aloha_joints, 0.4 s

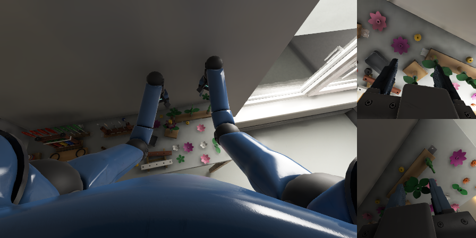R joints -9 34 77 0 -111 35, 617 -132 202, 0 -1 -100, -44 -90 1, 49. L joints -10 21 91 0 -113 38, 547 131 167, 0 0 -100, 46 -89 0, 71. Torso joints 765. Base. Head 3 62. Camera 95 3 869, 47 2 -88, 5 -100 0
[-0.182, 0.375, 1.592, -0.004, -1.967, 0.655, 0.76, -0.158, 0.597, 1.337, -0.008, -1.938, 0.614, 0.52, 0.765, 0.000, 0.000, 0.000, 0.050, 1.077]

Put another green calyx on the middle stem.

[-0.182, 0.375, 1.592, -0.003, -1.967, 0.655, 0.76, -0.289, 0.541, 1.370, -0.004, -1.916, 0.684, 0.48, 0.765, 0.000, 0.000, 0.000, 0.048, 1.077]
